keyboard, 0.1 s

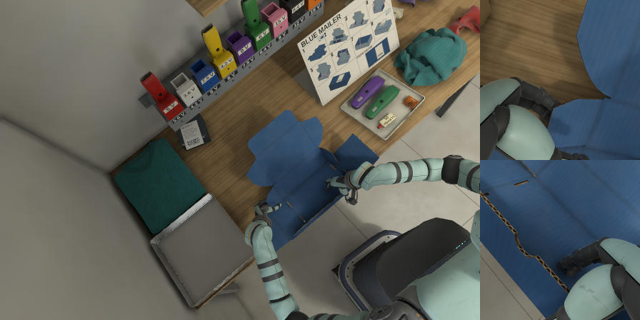R 124 1242 298, 4 94 -34, -76 25 60, 73, tips 13 -3 105, 18 83 106, 4 82 104. L -111 1210 270, 64 57 51, 76 -53 -37, 45, tips 13 -11 105, 17 -69 105, 4 -68 105. Base. Camera 1268, -18 92 34, 98 19 0

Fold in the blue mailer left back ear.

R> x3 L> d11 r6 w2 i1 x2 thumb 0 -2 0
